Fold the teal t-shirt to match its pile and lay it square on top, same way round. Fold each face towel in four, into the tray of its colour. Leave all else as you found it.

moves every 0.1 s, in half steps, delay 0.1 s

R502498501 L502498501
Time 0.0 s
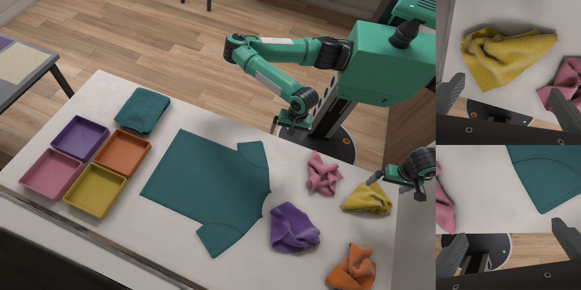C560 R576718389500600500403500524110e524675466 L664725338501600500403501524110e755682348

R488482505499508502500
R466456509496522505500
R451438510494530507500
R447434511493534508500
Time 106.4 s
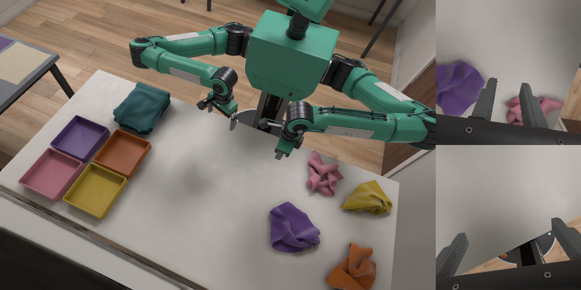C560 R515711398500600500428500570110e440673449 L567701355500600500541500591030e660649351

B511558500
B510554500
B509548500
B508544499
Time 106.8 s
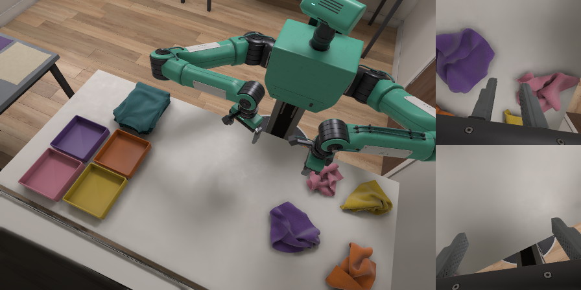C560 R537711383500600500428500570110e459673436 L588701340499600500541500591030e679649338

B507538500
B506533500
B505527500
B504522500
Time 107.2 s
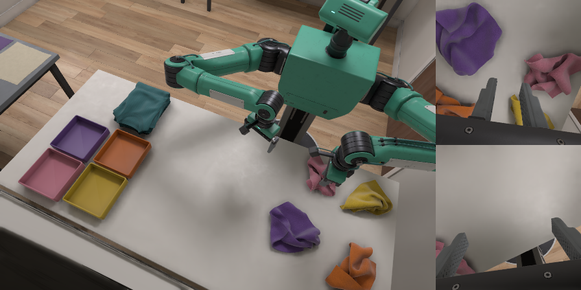C560 R548711376500600500428500570110e471673428 L599701332500600500541500591030e691649329

B503515500
B502509500
hold
hold
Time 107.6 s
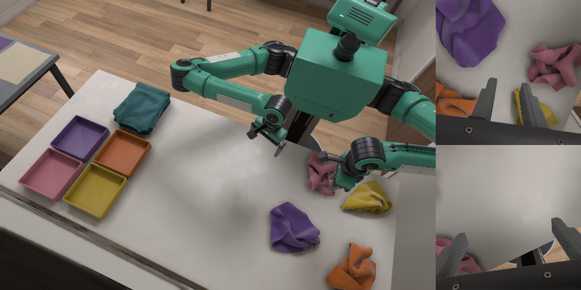C560 R550711374500600500428500570110e475673425 L602701330500600500541500591030e694649327

hold
hold
hold
L482516482500514500500
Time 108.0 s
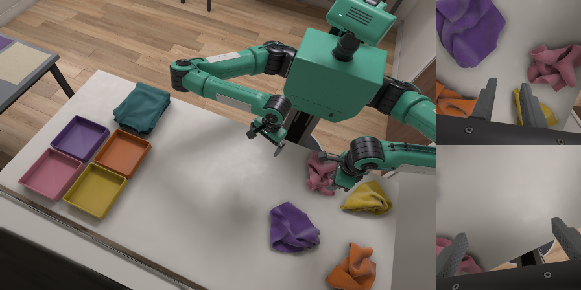C560 R550711374500600500428500570110e475673425 L601701330500600500542500591030e694649327

L460532465500528500503
L450542456500534500500
L450542456498536499500
L454540457498536501500e450526487
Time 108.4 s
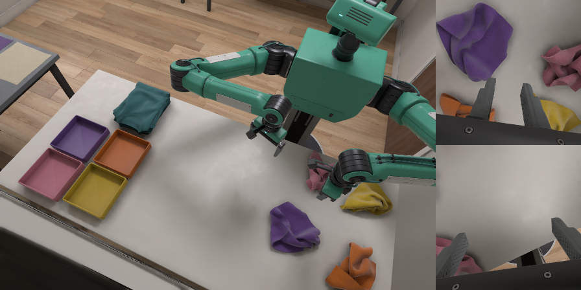C560 R550711374500600500428500570110e475673425 L592709322500600500561499579033e685655323

L454538459498536501500
L452540457498536501500
L456538460500532500503
L472522475500520500500
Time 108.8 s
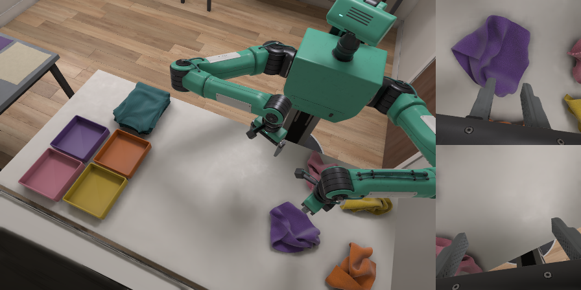C560 R550711374500600500428500570110e475673425 L581718312501600501580499560036e675661321

L490506491
hold
hold
hold
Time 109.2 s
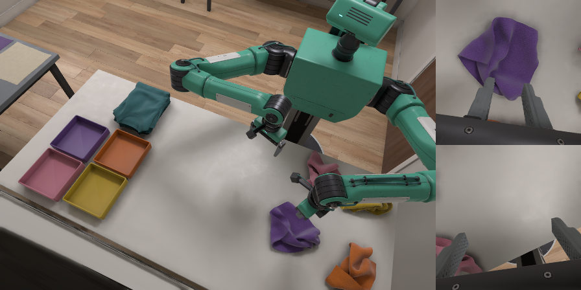C560 R550711374500600500428500570110e475673425 L581718312500600500581500559036e673662321

hold
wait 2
L504498501
L504498501
L504498501
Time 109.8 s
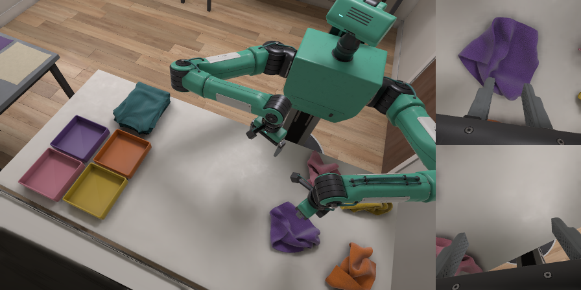C560 R550711374500600500428500570110e475673425 L581718311500600500581500559036e673662321

hold
hold
L487530494500514500500
L473560486499530502500e469536493
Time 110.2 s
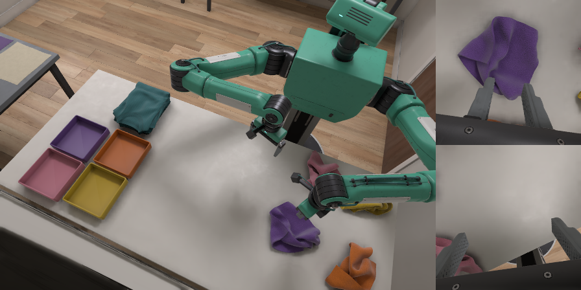C560 R550711374500600500428500570110e475673425 L579723311500600500585500553036e672663320

L464578481500536500500e458542494
L468570480498532499500e464542495
L482544490498520499500e476530497
L495514496499508502500e490510499
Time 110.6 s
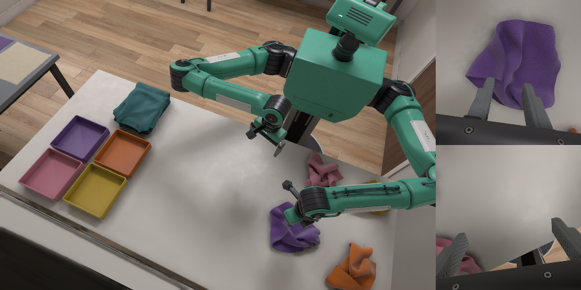C560 R550711374500600500428500570110e475673425 L574735307501600500593499537036e665671319

Le500502500
hold
L502500501500502500500
L501504498500514500500
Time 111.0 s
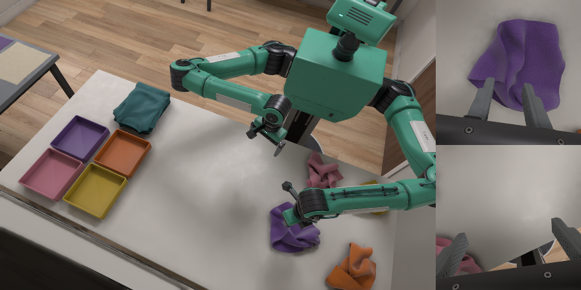C560 R550711374500600500428500570110e475673425 L573735307500600500593500536036e666671319

L501510496500528500500
L502514494498534499500
L502514492498534499500
L500514494500534500500
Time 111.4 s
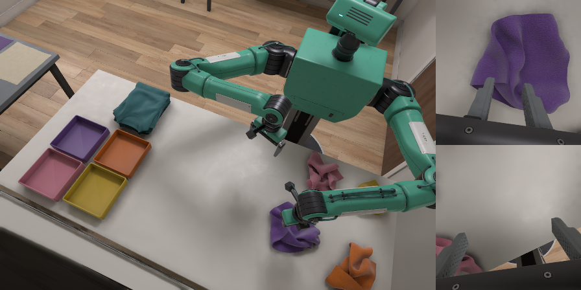C560 R550711374500600500428500570110e475673425 L573738306500600500599500514036e665674319

L500516494499536502497
L502516494499536502500e496510499
L502514492500534500500
L502514494500534500500
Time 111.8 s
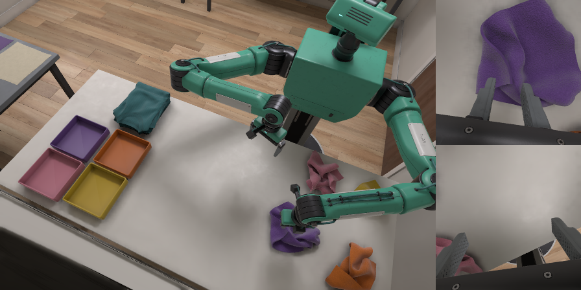C560 R550711374500600500428500570110e475673425 L573741304500600500599500488033e665676319

L500516494500534500500
L501518496500524500500
L502522501499512502500
L501524502498506501500
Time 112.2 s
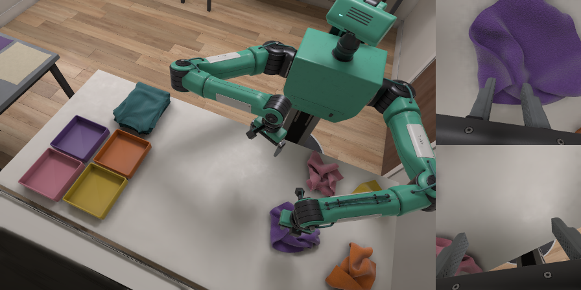C560 R550711374500600500428500570110e475673425 L573746303500600500596500470033e664679318

L502526501498506499500
L502524501500506500500
L502522501500506500500
L502514501
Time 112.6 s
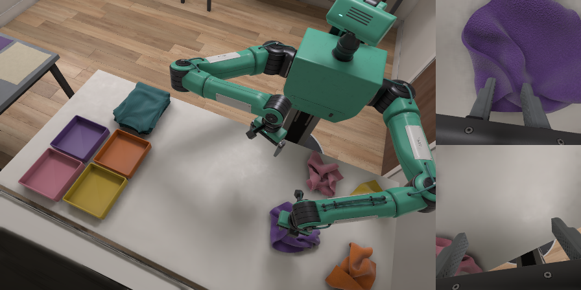C560 R550711374500600500428500570110e475673425 L573751303500600500594500466033e664682318

L501504502
hold
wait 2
L499498502
L497498503500500500495e491498502
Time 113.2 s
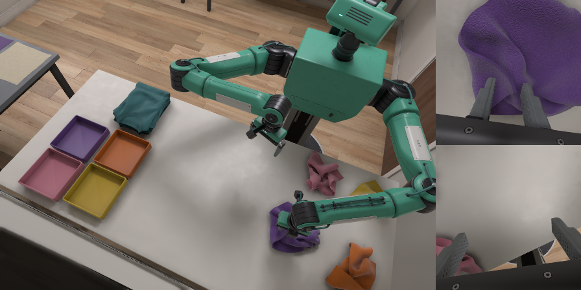C560 R550711374500600500428500570110e475673425 L573752303500600500594500466033e664683318

L495498503e487496502
L495498503500500500495
L497498503
L497496503500500500495
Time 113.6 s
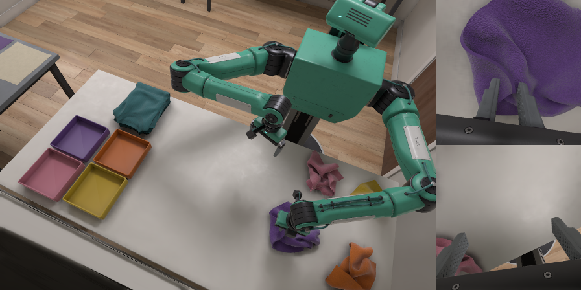C560 R550711374500600500428500570110e475674425 L572752303500600500594500466023e662682319

hold
L499498502499500502495
hold
L501498502500500500496
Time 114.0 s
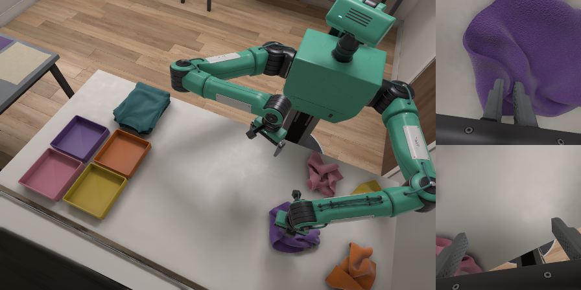C560 R550711374500600500428500570110e475674425 L571752303500600500594500466013e662682319

hold
L501500502500500500497
hold
L502498501500500500497
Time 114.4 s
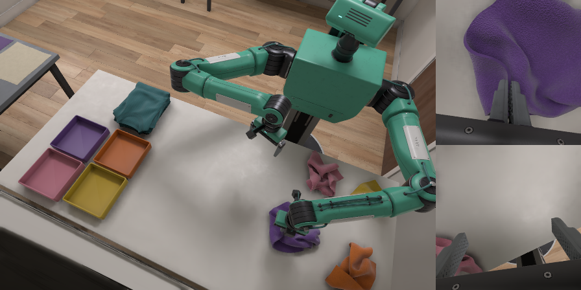C560 R550711374500600500428500570110e475674425 L571752304500600500594500466003e662682319

hold
hold
L502498501500500500504
hold
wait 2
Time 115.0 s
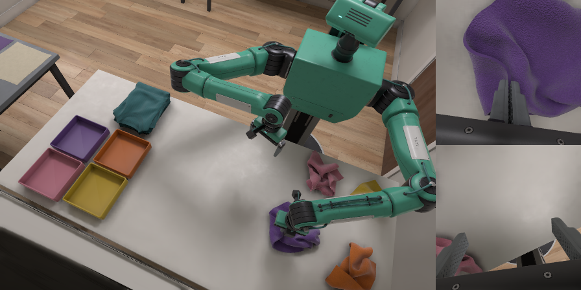C560 R550711374500600500428500570110e475674425 L571752304500600500594500466002e662682319

hold
L499484504
L496470507
L493462508
L493464508
L494464507
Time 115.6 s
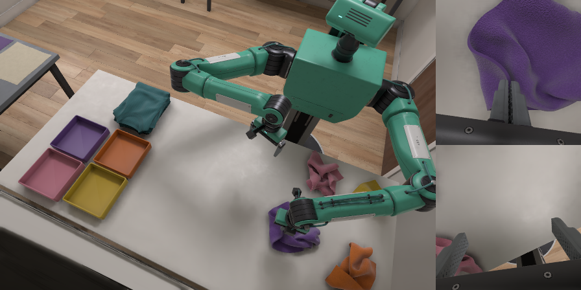C560 R550711374500600500428500570110e475674425 L570746305500600500594500466002e661679319

L493462508500498500500
L492456512500492500500e491478503
L489448517500486500500e490472505
L487444521500482500500e488470507
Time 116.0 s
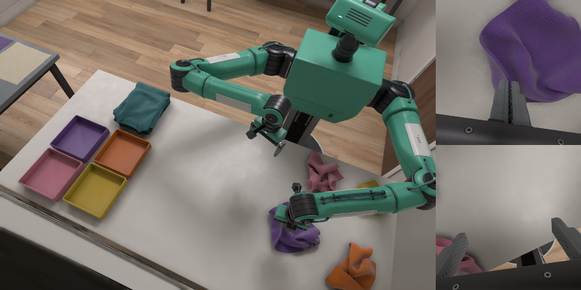C560 R550710374500600500428500570110e475673425 L568736307500600500596500471002e660674320

L487446523500480500500e485472508
L487446523500480500500
L489444522500480500500
L489444522502482501500
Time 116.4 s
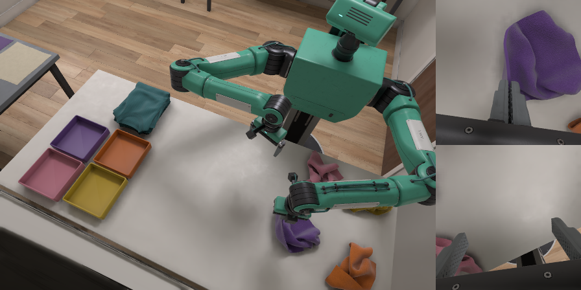C560 R550711374500600500428500570110e475673425 L565727311500600500599500483002e657668321

L489446522502480501500
L491456522500474500500
L491464522500470500500e489476509
L493466523500466500500e489474509
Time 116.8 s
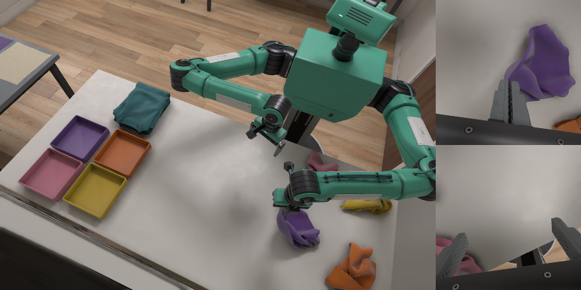C560 R550711374500600500428500570110e475673425 L562716316500600500600500503002e655662323

L493466523500466500500e489476509
L493466525500466500500e489480509
L495468525500466500500e489482509
L495466524500466500500e489480509
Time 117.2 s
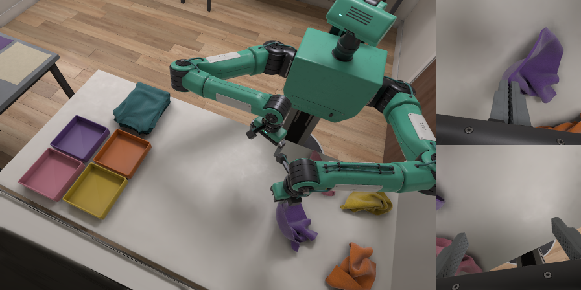C560 R550711374500600500428500570110e475673425 L560710320500600500597500525002e653657325

L495468524500466500500e489482509
L493468523502466501500e486480511
L493466523500466500500
L493466525500464500500
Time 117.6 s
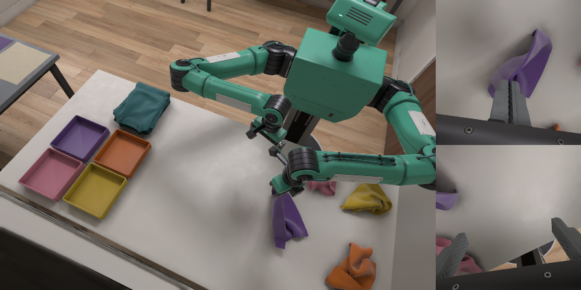C560 R550711374500600500428500570110e475673425 L559703325500600500588500548002e652652327

L493466525500464500500
L495468524500466500500
L495466524500466500500
L493466523500466500500e489476516
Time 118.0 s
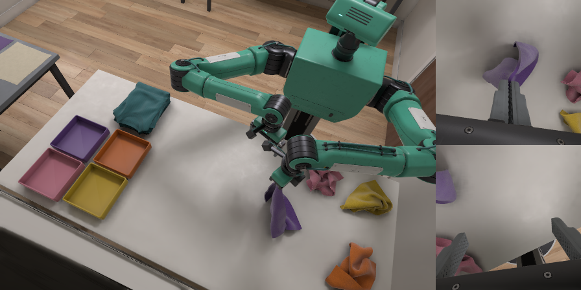C560 R550711374500600500428500570110e475673425 L557696330500600500570500571002e650648330

L493466523502466501500e489474517
L495466524502466501500
L495470524500468500500
L497480516500480500500
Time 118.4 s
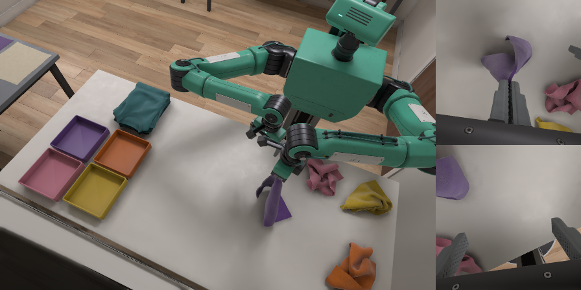C560 R550711374500600500428500570110e475673425 L555690334500600500553500585002e648642334

hold
hold
hold
hold
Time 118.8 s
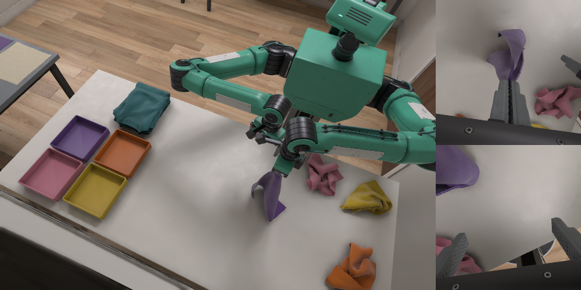C560 R550711374500600500428500570110e475673425 L555688335500600500548500588002e647642334

hold
hold
R502490501e501492498 L502490501e498492499
R502474501e501478498 L502474501e498478499
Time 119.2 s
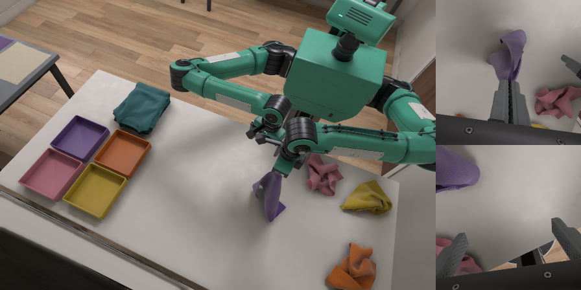C560 R550711374500600500428500570110e475673425 L555688336500600500549500587002e647641334

R504458501e501464498 L504458501e498464499
R503448503e501456498 L504448501e498458501
R504446501e501454498 L504446501e498456501
R502450501e501456498 L504448501e496458501
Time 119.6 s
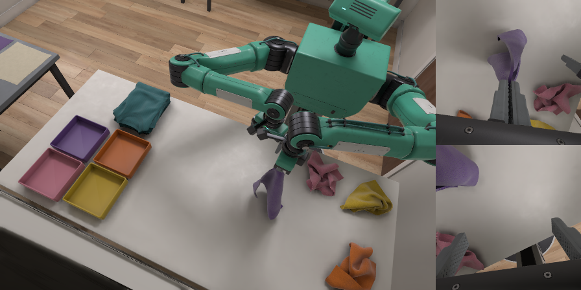C560 R550701374500600500428500570110e475664425 L555679335500600500549500587002e647632334

R502454501e501458498 L502452501e496460499
R502456501e501458498 L502454501e496460499
R504454501e501458498 L503454503e498458499
R503454503e501458498 L503454503e498458499
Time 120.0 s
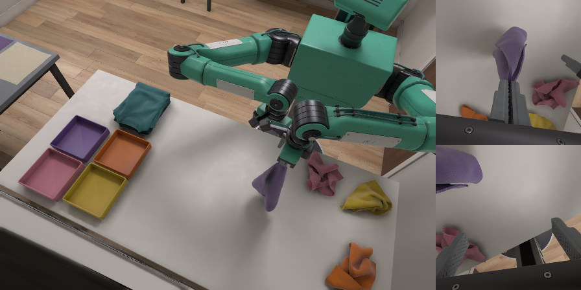C560 R550692374500600500428500570110e475654425 L554669335500600500549500587002e647622334

R503462503e500462500 L504462501e499462498
R504478501e498474499 L504478501e499474496
hold
hold
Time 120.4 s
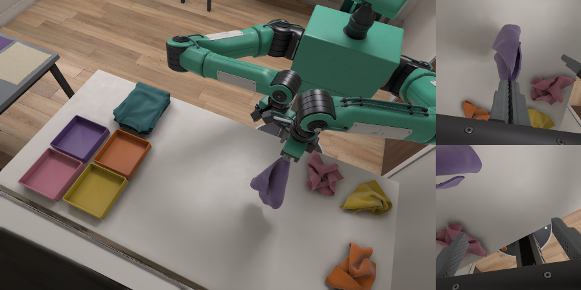C560 R550686374500600500428500570110e474648425 L555663336500600500549500587002e647616334

hold
hold
hold
hold
